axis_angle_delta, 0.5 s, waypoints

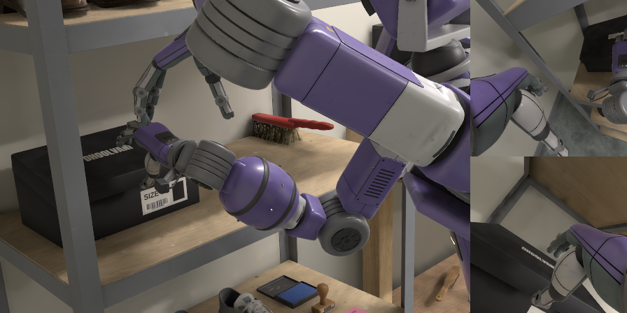R 571 -292 131, 56 -56 -61, 43 -43 79, 77, tips 15 1 124, 21 93 126, 4 93 125, -13 94 122. L 420 -25 292, 0 0 -100, -100 0 0, 96, tips 15 12 123, 21 -106 124, 4 -106 125, -13 -107 122. Camera 266 934 537, 9 -95 -31, -100 -7 -7

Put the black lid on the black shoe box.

right position: 1.7 -1.4 0.3; rotation: 0.74 0.67 0.04 8.3; gripper: 7.7; thumb: 0.0 0.0 0.0; index: 0.0 0.0 0.0; middle: 0.0 0.0 0.0; ring: 0.0 -0.1 0.0
left position: 0.0 0.0 0.0
